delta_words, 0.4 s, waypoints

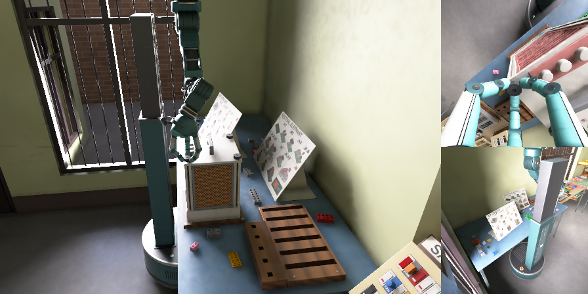R -122 507 942, 0 100 0, 86 0 51, 21, tips 0 -18 151, 16 9 151, -17 10 151. Base. Camera 1565, 0 44 90, 100 1 0

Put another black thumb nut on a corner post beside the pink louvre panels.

R right 2 down 1 cw 28 close 15t499511495i489494494m514487491 B500500500
